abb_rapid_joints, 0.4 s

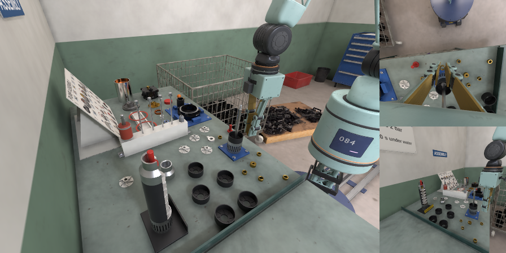R joints 38 31 129 0 19 -3, 482 -357 88, 1 -1 -100, 57 82 0, 17. Torso joints 144. Base. Camera 1116 -163 508, -64 -53 -55, -63 78 -1
MoveAbsJ [38.3,31.1,129.5,0.0,18.9,-3.5], vmax, fine, tool0;
g_MoveTo 16.7;
Set_torso [143.9];
Set_base [0.0,0.0,0.0];

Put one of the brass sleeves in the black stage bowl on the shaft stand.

MoveAbsJ [38.0,23.5,124.1,0.0,32.4,-3.2], vmax, fine, tool0;
g_MoveTo 11.1;
Set_base [-0.1,0.1,0.0];
